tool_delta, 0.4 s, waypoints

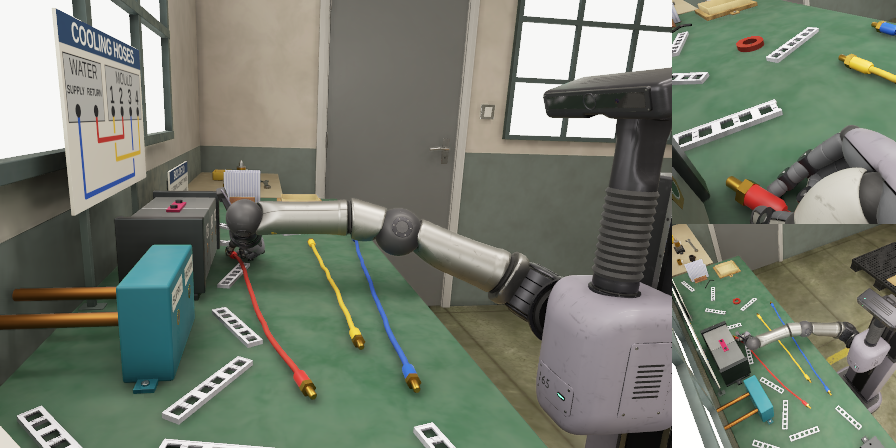R -221 310 1009, -66 60 45, 68 22 70, 3, tips 13 28 104, 13 50 105, 5 37 60, -9 33 54. Base. Camera 1184, 1 23 97, 100 -4 0

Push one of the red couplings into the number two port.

R498500502500500500497t503528487i506474486m500500495r500500497 B500500500
